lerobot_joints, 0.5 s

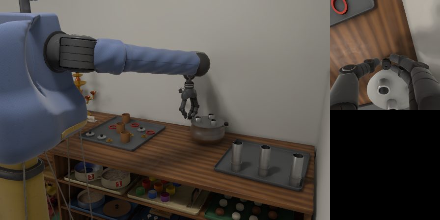R joints 79 34 -85 65 -83 -8 144, 933 -323 137, 1 0 -100, 92 -40 1, 26, tips 0 -24 176, 15 21 177, -15 27 178. Torso joints 814. Base. Camera -838 -1066 823, 84 43 -32, 46 -89 -1
{"j1.pos": 78.7, "j2.pos": 34.0, "j3.pos": -85.4, "j4.pos": 65.0, "j5.pos": -83.5, "j6.pos": -8.3, "j7.pos": 143.7, "grip.pos": 17, "thumb_x.pos": 0.0, "thumb_y.pos": -24.5, "thumb_z.pos": 175.9, "index_x.pos": 15.2, "index_y.pos": 21.2, "index_z.pos": 177.0, "middle_x.pos": -15.2, "middle_y.pos": 26.5, "middle_z.pos": 178.2, "t1.pos": 814.2, "forward.pos": 0.0, "left.pos": 0.0, "turn_left.pos": 0.0}

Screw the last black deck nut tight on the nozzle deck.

{"j1.pos": 79.7, "j2.pos": 34.1, "j3.pos": -87.3, "j4.pos": 65.5, "j5.pos": -82.6, "j6.pos": -7.0, "j7.pos": 144.3, "grip.pos": 17, "thumb_x.pos": 0.0, "thumb_y.pos": -25.0, "thumb_z.pos": 176.9, "index_x.pos": 15.2, "index_y.pos": 24.2, "index_z.pos": 178.0, "middle_x.pos": -15.2, "middle_y.pos": 23.6, "middle_z.pos": 178.3, "t1.pos": 814.5, "forward.pos": 0.0, "left.pos": 0.0, "turn_left.pos": 0.0}
